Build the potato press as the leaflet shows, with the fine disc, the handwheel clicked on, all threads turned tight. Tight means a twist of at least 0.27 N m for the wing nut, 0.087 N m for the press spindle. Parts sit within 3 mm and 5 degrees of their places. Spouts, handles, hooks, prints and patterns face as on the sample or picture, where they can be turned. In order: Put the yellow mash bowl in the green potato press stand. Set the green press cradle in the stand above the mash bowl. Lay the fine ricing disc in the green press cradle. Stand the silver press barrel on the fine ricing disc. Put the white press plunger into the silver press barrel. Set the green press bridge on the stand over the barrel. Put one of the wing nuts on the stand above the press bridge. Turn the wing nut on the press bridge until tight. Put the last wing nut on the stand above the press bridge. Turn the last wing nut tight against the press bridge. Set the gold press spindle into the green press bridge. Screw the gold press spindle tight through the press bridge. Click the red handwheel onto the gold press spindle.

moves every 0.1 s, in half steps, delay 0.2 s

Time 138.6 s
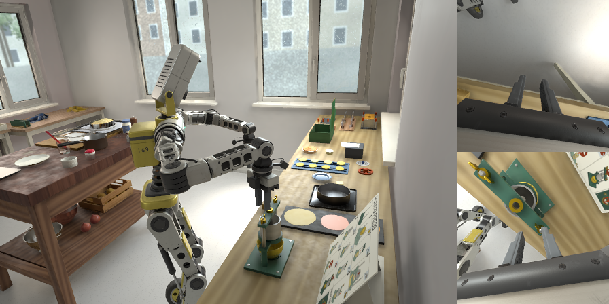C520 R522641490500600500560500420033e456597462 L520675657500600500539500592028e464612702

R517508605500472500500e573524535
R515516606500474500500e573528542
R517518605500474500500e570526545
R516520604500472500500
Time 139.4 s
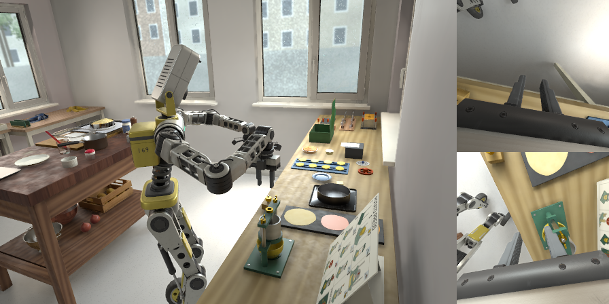C520 R530646537500600500588500452043e486608479 L520675657500600500539500592028e464612702

R515532602502474499500
R514536600502474499500
R514542598500476500500
R515548595500476500500
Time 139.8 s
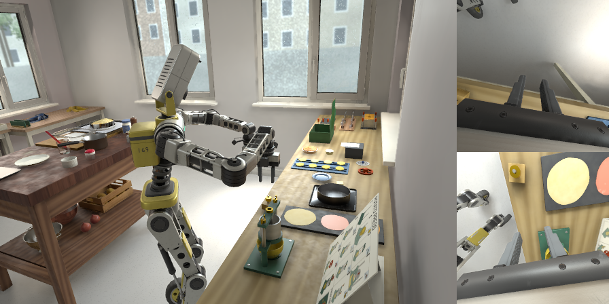C520 R533653559500600500595500470043e499610495 L520675657500600500539500592028e464612702

R514554589502476499500
R512566579502480499500
R510576567502484499500
R506572543502488499500
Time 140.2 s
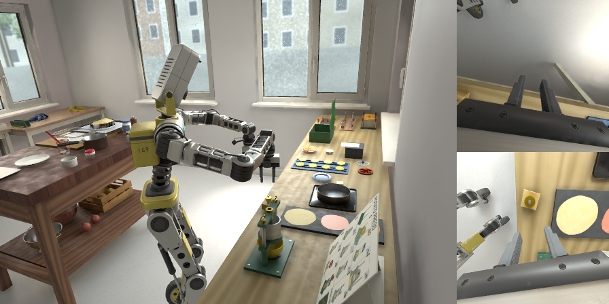C520 R536664580499600500599501488043e506615513 L520675657500600500539500592028e464612702

R504562520
R502544506
R500526500
R501512497499500498500
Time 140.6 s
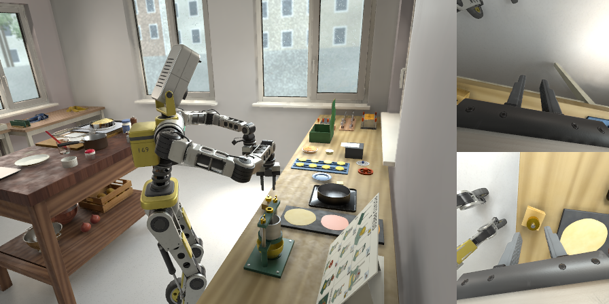C520 R537680588499600500600501495043e506622524 L520675657500600500539500592028e464612702

hold
hold
hold
R500514500
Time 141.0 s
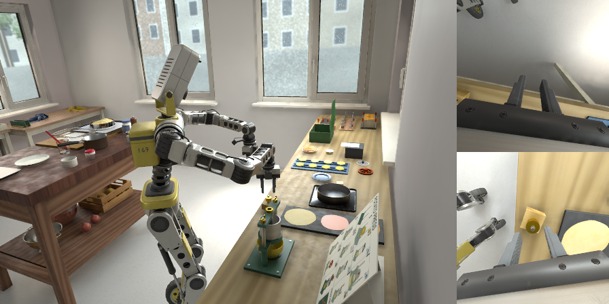C520 R537681588500600499600500495043e505623524 L520675657500600500539500592028e464612702

R500530500
R498542501
R500542500502498499500
R500532500
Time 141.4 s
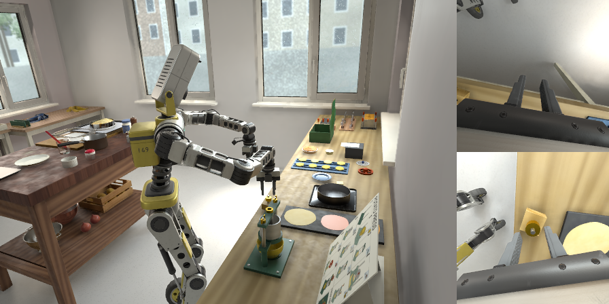C520 R537686588500600500600500495043e505624524 L520675657500600500539500592028e464612702

R500520500500500500500
R500510500
hold
R500500500
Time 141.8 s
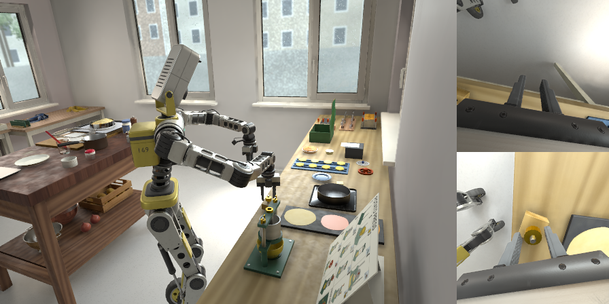C520 R537692588500600500600500496043e504627525 L520675657500600500539500592028e464612702

hold
R500498500500500500460
R500500500500500500460
R500500500500500500460
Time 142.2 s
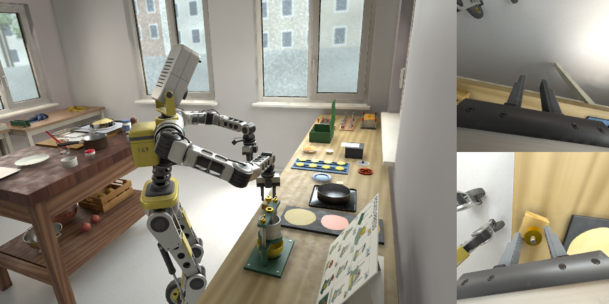C520 R537692588500600500600500496043e504627525 L520675657500600500539500592028e464612702

hold
hold
hold
R500482500
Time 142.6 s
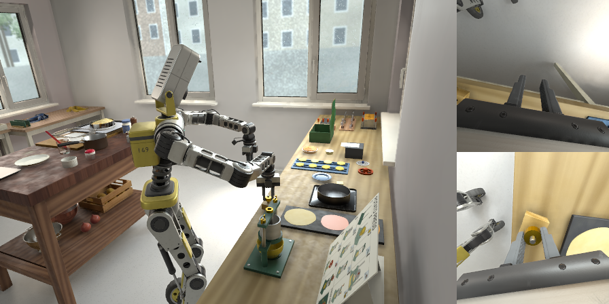C520 R537692588500600500600500496029e504627525 L520675657500600500539500592028e464612702

R500458500
R500428494500498500500
R498410484501492502500
R498408462500482500500
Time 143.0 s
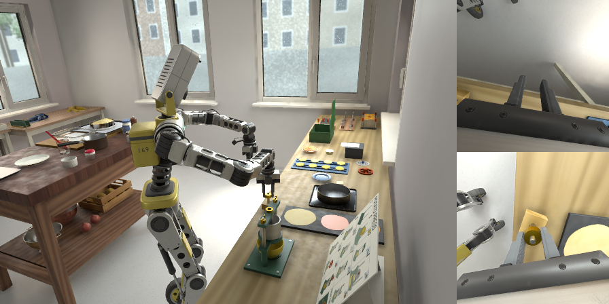C520 R537686588500600500600500496029e504625524 L520675657500600500539500592028e464612702

R495416439500472500500
R493424423500464500500
R494432416500460500500
R493440412499458503500
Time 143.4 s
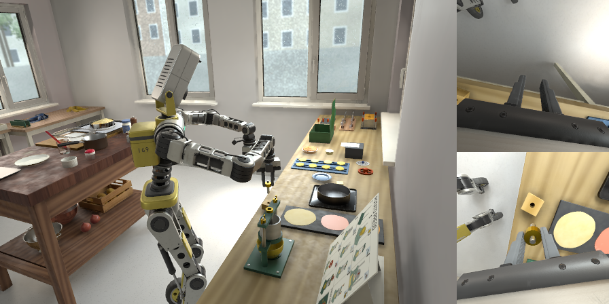C520 R536666578501600501599499512029e506616515 L520675657500600500539500592028e464612702

R491444409499456503500
R492446406500456500500
R492448404500456500500
R492452404498454501500
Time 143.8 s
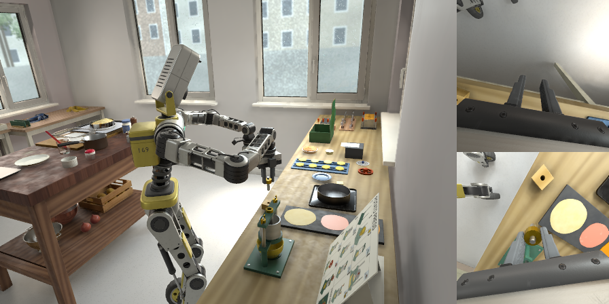C520 R535653558500600501590500544029e501609498 L520675657500600500539500592028e464612702

R492454404498454501500
R492454404500454500500
R491456402500454500500
R490460400500452500500
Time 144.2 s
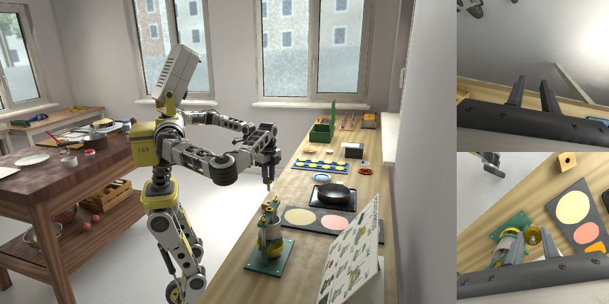C520 R533642537500600500570500572029e491603483 L520675657500600500539500592028e464612702

R490462400500452500500
R491470398498452501500
R493482402498452501500
R493506423500462500500
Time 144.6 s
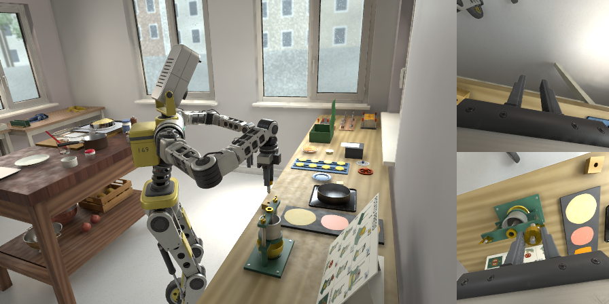C520 R530634515500600501540499592029e478599472 L520675657500600500539500592028e464612702

R495530450500476500500
R497532477498488501500
R500522494
R501510502
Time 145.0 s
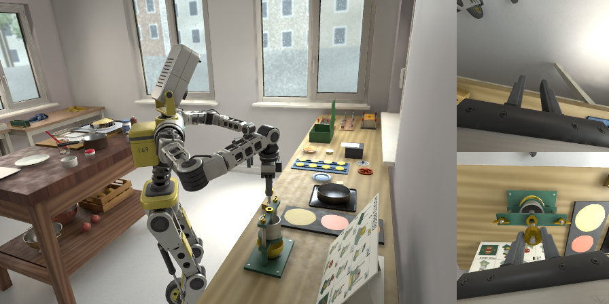C520 R529637500499600501516499599029e468598466 L520675657500600500539500592028e464612702

hold
hold
R500504500
R501508502501500497500
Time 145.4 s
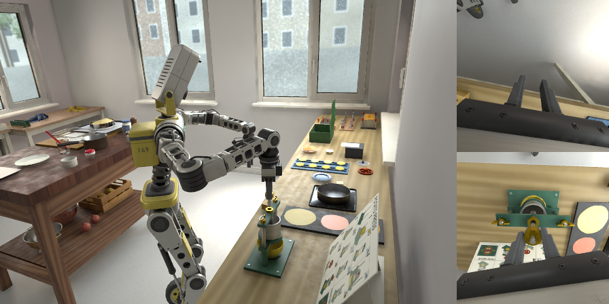C520 R529639500499600500516500599029e467598466 L520675657500600500539500592028e464612702

R499512503
R498512501
R500512500
R500512500
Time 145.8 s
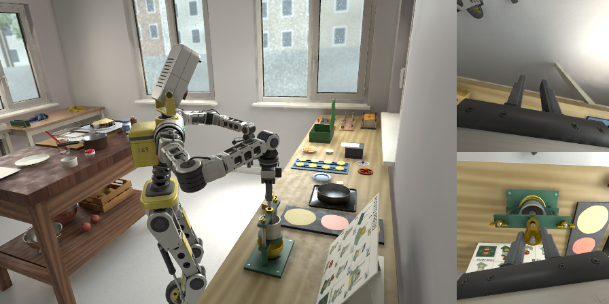C520 R529641500501600501515499599029e466598465 L520675657500600500539500592028e464612702

R500512500
R500510500
R500508500
R500506500
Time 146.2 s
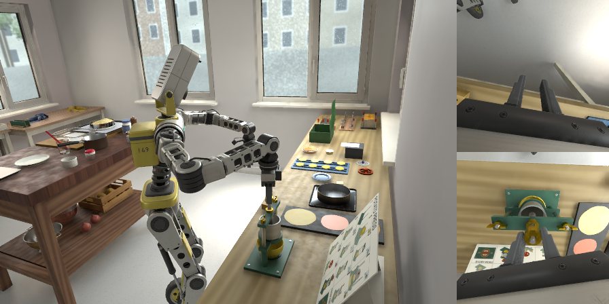C520 R529644500500600501515499599029e466599465 L520675657500600500539500592028e464612702

R500504500
hold
hold
R500502500500544500500
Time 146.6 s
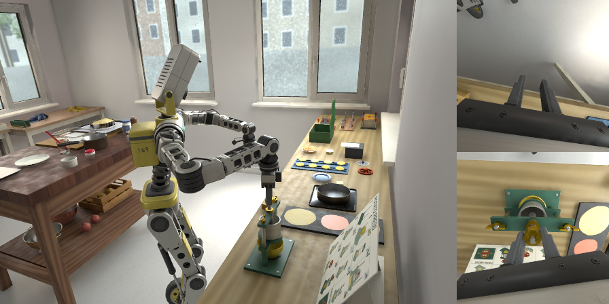C520 R529645500501600500516499599029e466599465 L520675657500600500539500592028e464612702

R500504500500590500500
R500504500500606500500
R500504500502606499500
R500504500502606499500
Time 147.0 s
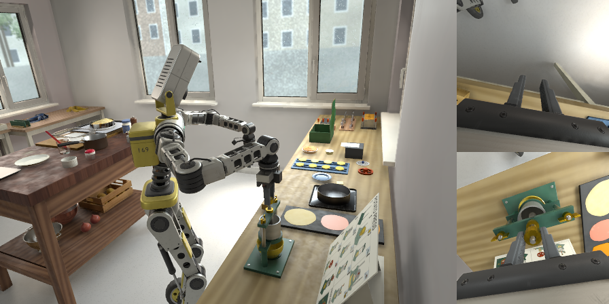C520 R529645500501600500556500583029e466599465 L520675657500600500539500592028e464612702

R500502500502608499500
R500502500502608499500
R501502502502606499500
R501502502502606499500e499494498
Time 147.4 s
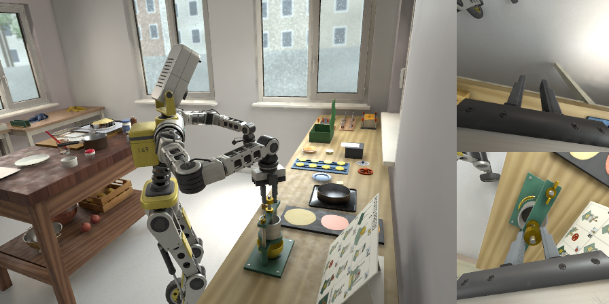C520 R529645500501600500599499516029e466600465 L520675657500600500539500592028e464612702

R501502502502608499500
R501502502502608499500
R500502500504606499500
R501502502504606499500
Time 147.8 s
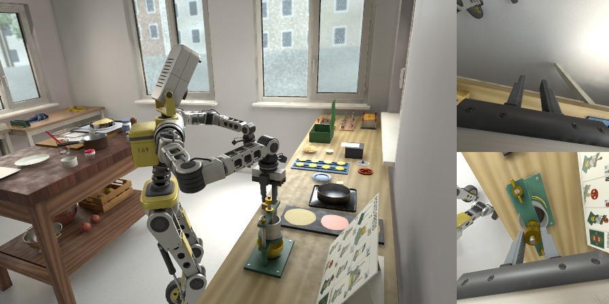C520 R529645500500600499579499439029e466599465 L520675657500600500539500592028e464612702

R503502501502608499500
R503502501502608499500
R502502499502606499500
R502502499502606499500
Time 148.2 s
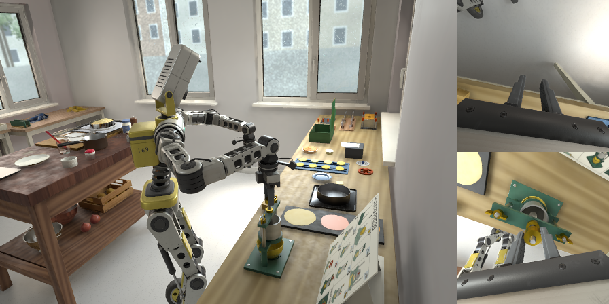C520 R529645500500600500510500400029e466600465 L520675657500600500539500592028e464612702

R502502499502608499500
R502502499501608497500
R502502499501606497500e497492497
R502502499501606497500
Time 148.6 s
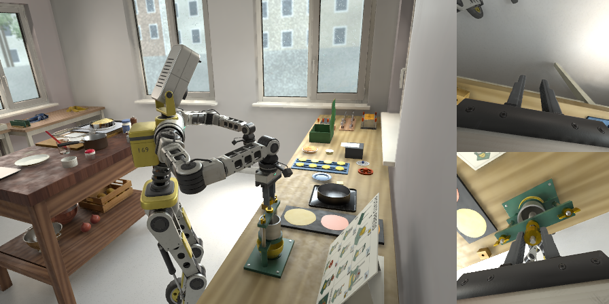C520 R529645500500600500434500425029e466600465 L520675657500600500539500592028e464612702

R502502499501608497500
R502502499501608497500
R502502499501606497500
R502502499501606497500
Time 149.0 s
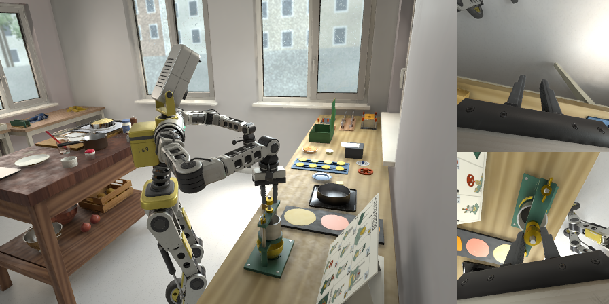C520 R529645500500600500400500497029e466599465 L520675657500600500539500592028e464612702

R502502499501600497500
R500502500501562497500
R500502500501522497500
hold
